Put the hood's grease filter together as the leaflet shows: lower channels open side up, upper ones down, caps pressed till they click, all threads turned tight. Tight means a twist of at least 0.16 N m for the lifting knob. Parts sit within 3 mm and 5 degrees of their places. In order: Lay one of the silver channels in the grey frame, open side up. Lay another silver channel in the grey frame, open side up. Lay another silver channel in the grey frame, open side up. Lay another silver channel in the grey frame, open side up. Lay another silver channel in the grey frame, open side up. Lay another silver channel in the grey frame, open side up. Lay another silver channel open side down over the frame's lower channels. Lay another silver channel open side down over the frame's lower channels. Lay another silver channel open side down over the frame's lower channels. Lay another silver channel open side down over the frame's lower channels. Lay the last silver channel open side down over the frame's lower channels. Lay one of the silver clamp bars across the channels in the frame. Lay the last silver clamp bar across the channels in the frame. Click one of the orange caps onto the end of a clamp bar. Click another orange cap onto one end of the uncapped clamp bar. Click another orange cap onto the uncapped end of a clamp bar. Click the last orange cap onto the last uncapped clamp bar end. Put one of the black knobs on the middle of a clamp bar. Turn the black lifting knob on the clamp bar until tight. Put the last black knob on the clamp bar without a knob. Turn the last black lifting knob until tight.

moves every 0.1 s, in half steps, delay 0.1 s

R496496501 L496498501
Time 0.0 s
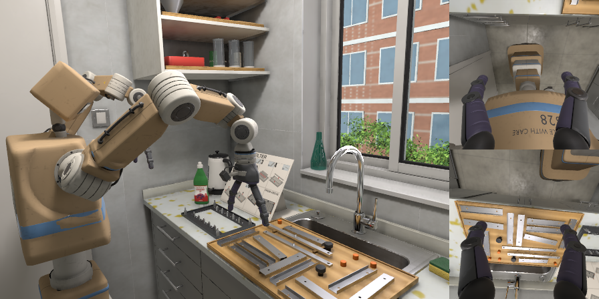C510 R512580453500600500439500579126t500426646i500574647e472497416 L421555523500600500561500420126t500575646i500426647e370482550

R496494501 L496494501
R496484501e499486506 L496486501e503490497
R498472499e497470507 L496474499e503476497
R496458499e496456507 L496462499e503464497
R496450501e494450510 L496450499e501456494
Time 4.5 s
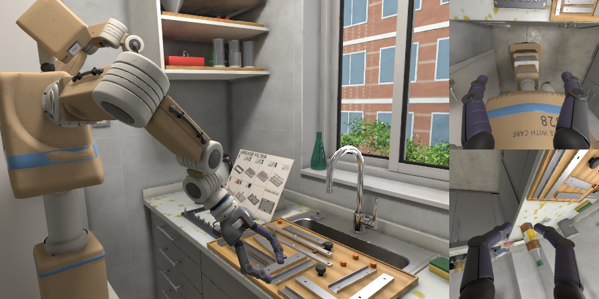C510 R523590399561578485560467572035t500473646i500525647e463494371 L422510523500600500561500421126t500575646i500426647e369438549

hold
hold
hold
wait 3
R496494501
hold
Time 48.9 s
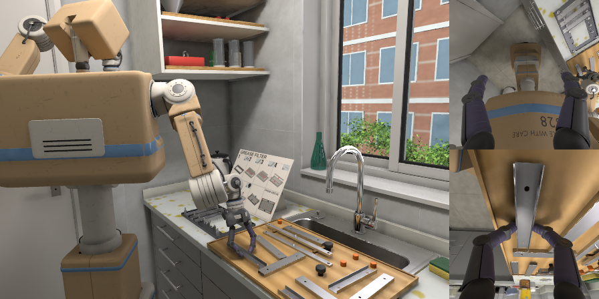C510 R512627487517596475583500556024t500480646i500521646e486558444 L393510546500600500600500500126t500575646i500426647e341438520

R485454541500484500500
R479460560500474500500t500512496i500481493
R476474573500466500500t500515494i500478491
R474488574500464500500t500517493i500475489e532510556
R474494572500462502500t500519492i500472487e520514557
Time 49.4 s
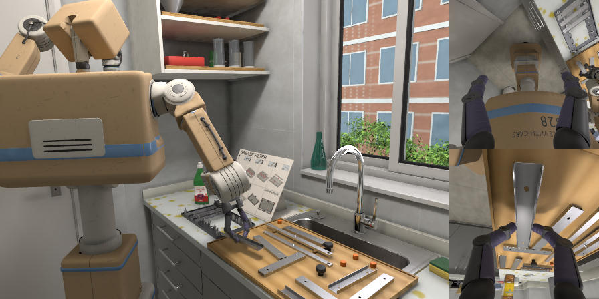C510 R508619500522595479570500571024t500480646i500521646e500555449 L393510546500600500600500500126t500575646i500426647e341438520

R477496567500462502500t500521491i500468485e508516550
R478496563500462502500t500522490i500467483
R477496561502462501500
R479496558502462501500
R478496556500462502500
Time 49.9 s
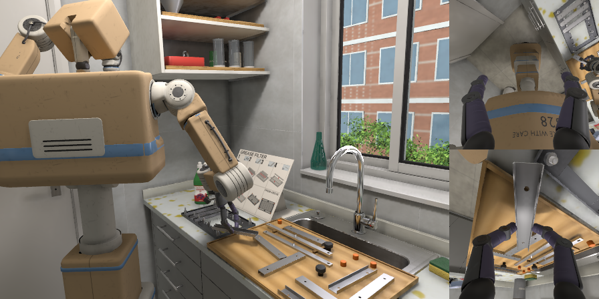C510 R503619517527595487543500590023t500480646i500520646e503558462 L393510546500600500600500500126t500575646i500426647e341438520

R478496556500462500500
R480496554502464500500
R480496556502462500500
R480496556500462502500
R480496554500462502500
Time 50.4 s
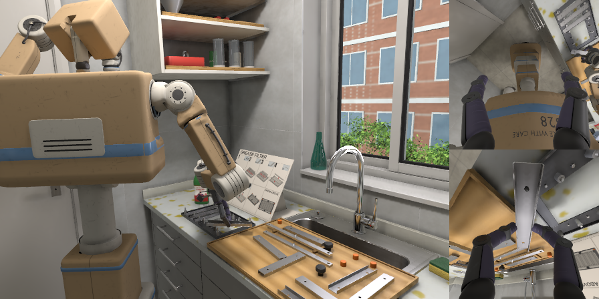C510 R498619533530595497510500600023t500480646i500520646e501561471 L393510546500600500600500500126t500575646i500426647e341438520

R480496554502464501500
R478496556502462500500t500523490i500466483
R479496560502462500500
R480496562500462500500
R478496565500462500500
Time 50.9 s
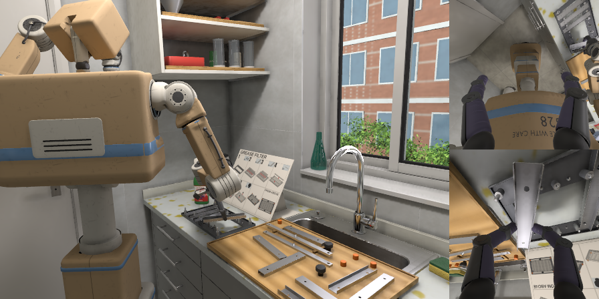C510 R494619548529595507477500597023t500480646i500520646e496565479 L393510546500600500600500500126t500575646i500426647e341438520

R475496570502462500500
R476500571502464501500
R476506571500468502500
R481514558500474500500
R487522534502484500500
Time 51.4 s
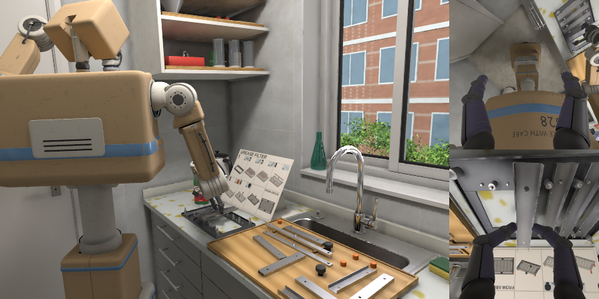C510 R488621567525596515448501585023t500480646i500520646e487567491 L393510546500600500600500500126t500575646i500426647e341438519

R495520512
R496510501
hold
hold
hold
R499498496
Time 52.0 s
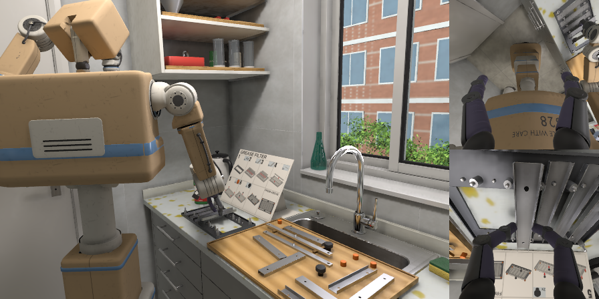C510 R487624570524596517444500583023t500480646i500520646e483568493 L393510546500600500600500500126t500575646i500426647e341438519

R499504496501500498500
R501506494
R501508494501500498500
R499508496501500498500
R498508499
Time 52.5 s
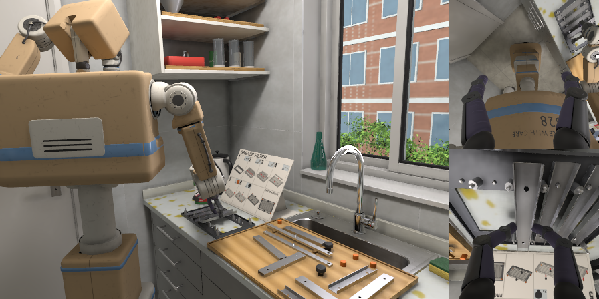C510 R487627569526595517444500583023t500480646i500520646e484568493 L393510546500600500600500500126t500575646i500426647e341438519

R498508499
R498508499
R498508499
R498508499
R500508498
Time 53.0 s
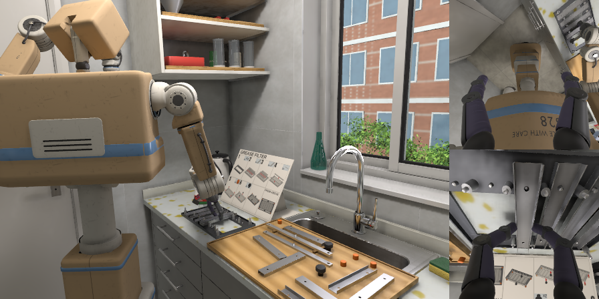C510 R487630569526595518444500583023t500480646i500520646e483568493 L393510546500600500600500500126t500575646i500426647e341438519

R500508498
R498506499
R498496499
hold
hold
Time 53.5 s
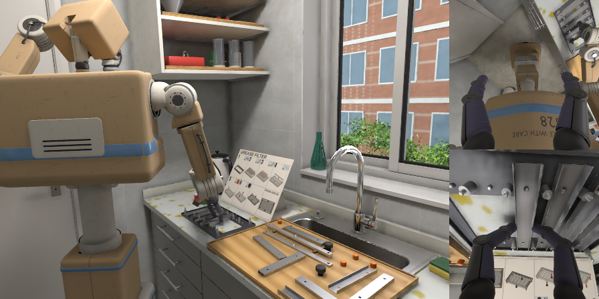C510 R487631569526595518444500583023t500480646i500520646e483568492 L393510545500600500600500500126t500575646i500426647e341438520

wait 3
Rt500520492i500471487
Rt500508497i500487496
Rt500499500i500501500
Rt500497500i500503500
hold
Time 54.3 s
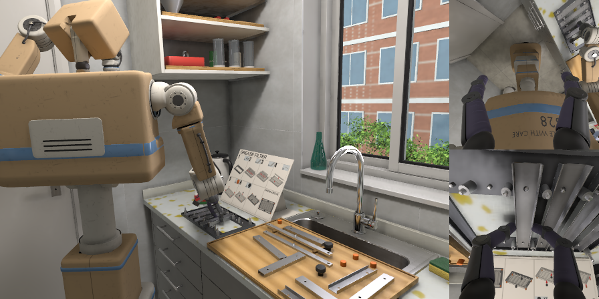C510 R487631569526595518444500583025t500478646i500520646e483568493 L393510546500600500600500500126t500575646i500426647e341438520

hold
hold
R498484499
R499466496i500503501
R514450482
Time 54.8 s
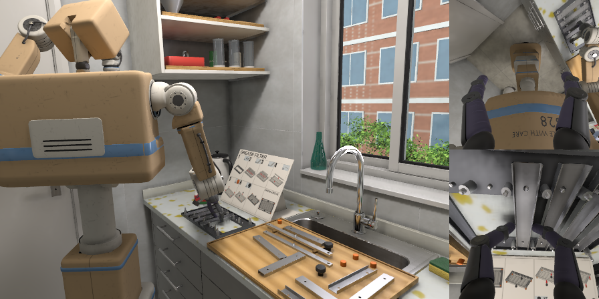C510 R487630569526595518444500583029t500476646i500522646e483568493 L393510546500600500600500500126t500575646i500426647e341438520

R533444464498502500500
R552456442494502501500t500499500
R567474429494502501500
R578488420494504501500
R577494418494504499500
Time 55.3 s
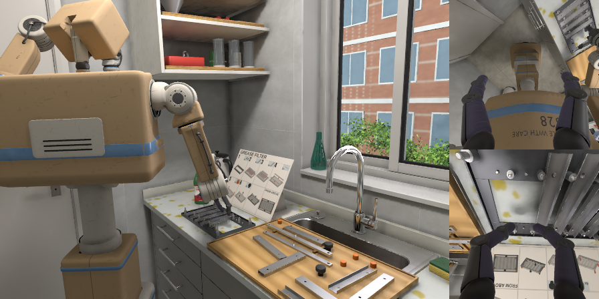C510 R497620559525596515445501583031t500476646i500524646e487568483 L393510546500600500600500500126t500575646i500426647e341438519

R577498416492504500500
R577498418492504500500
R579498418
R577496418494502499500
R577498416494502499500
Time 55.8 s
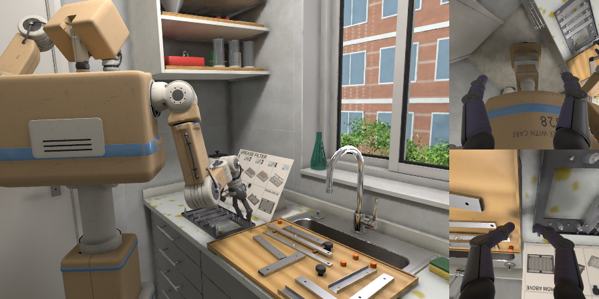C510 R518619539524597510447504585031t500475646i500524646e479569470 L393510546500600500600500500126t500575646i500426647e341438520

R575498417496504499500
R576498412496504499500
R575496410
R573498409
R569498410
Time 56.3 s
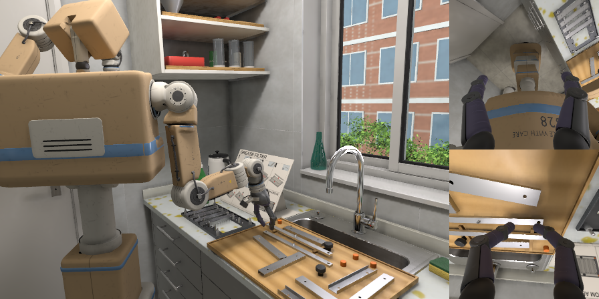C510 R537619517523597507448507585031t500475646i500524646e469571474 L393510546500600500600500500126t500575646i500426647e341438520

R569498410
R569498408500500498500
R566498406501500498500
R562498407501502498500
R562498407501502498500
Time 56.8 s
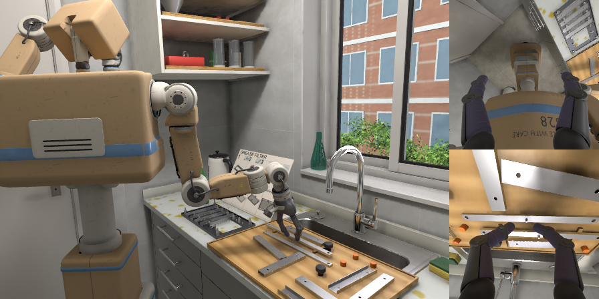C510 R556619494524597508448506585031t500475646i500524646e474570485 L393510546500600500600500500126t500575646i500426647e341438520

R562498407504500499500
R562498405504500499500
R564498405503500497500
R564498405503500497500
R562498405
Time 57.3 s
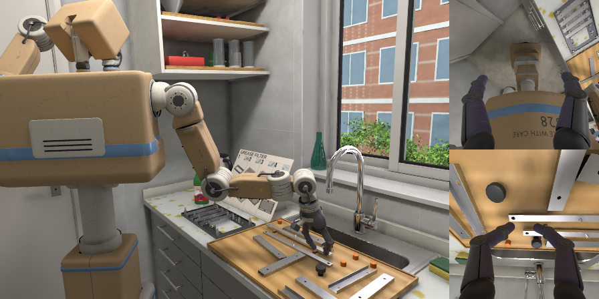C510 R572619471524596511448503586031t500475646i500524646e493566484 L393510546500600500600500500126t500575646i500426647e341438520

R559498410504500499500
R551502420504500499500
R538508442
R524512462501500498500
R509508479
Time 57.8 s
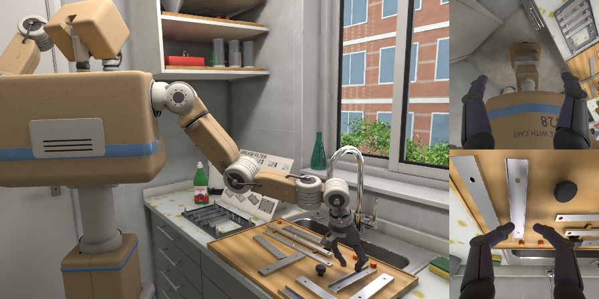C510 R587621450524596515448500585031t500475646i500524646e511555469 L393510545500600500600500500126t500575646i500426647e341438520

hold
R498498499
hold
hold
R494500501e502500508
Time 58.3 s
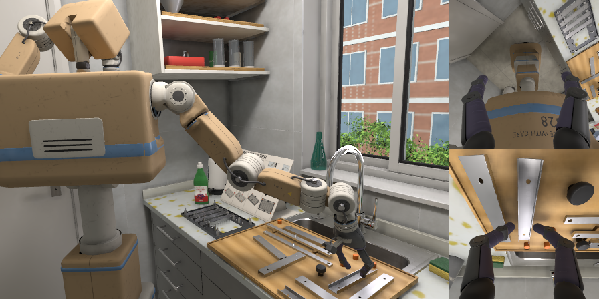C510 R588623448525595516448500585031t500475646i500524646e513553466 L393510546500600500600500500126t500575646i500426647e341438520

R490506502
R492510502
R496512499
R498514499
R498516499
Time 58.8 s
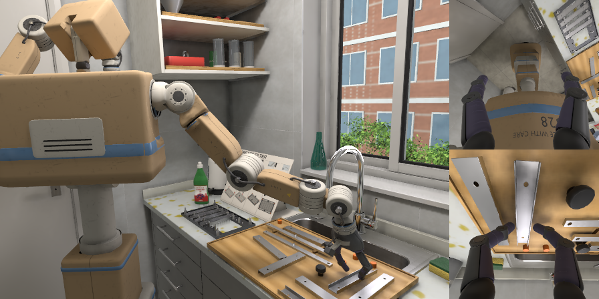C510 R588625449525596516448500585031t500475646i500524646e513553467 L393510546500600500600500500126t500575646i500426647e341438520

R498510499
R498504499
hold
hold
hold
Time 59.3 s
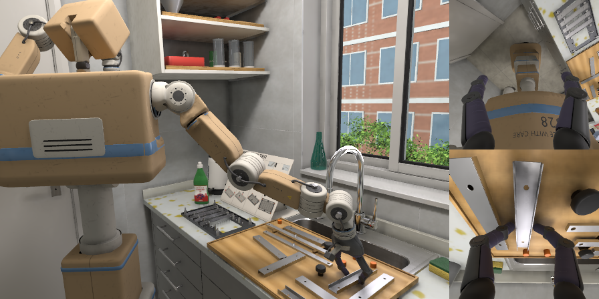C510 R588628449525595515448500585031t500475646i500524646e513552466 L393510546500600500600500500126t500575646i500426647e341438520

Rt500505500i500496500
hold
Rt500505500i500496500
Rt500504498i500494498
Rt500513495i500480492
Rt500521490i500468484
R496488499t500523489i500465482
R494470501t500524489i500466483
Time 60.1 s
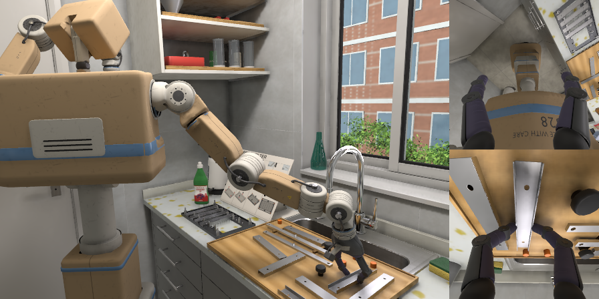C510 R588628449525596515448500585024t500480645i500520646e513552466 L393510546500600500600500500126t500575646i500426647e341438520

R485458514498502500500t500523490
R470452538
R453462562496500499500
R441476582496500499500
R435488591496500501500
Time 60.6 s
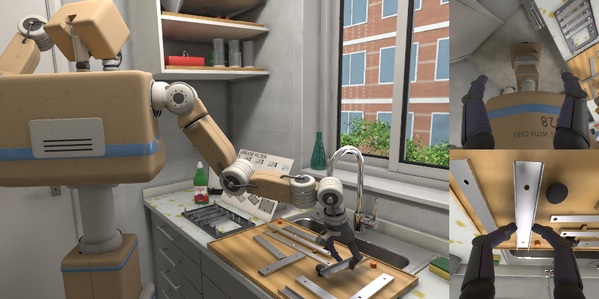C510 R582620455526596513449502586023t500480645i500520646e505560475 L393510545500600500600500500126t500575646i500426647e341438520

R436492593496500501500
R436494593496500501500
R436496593497500503500
R433496592
R435496589499500502500
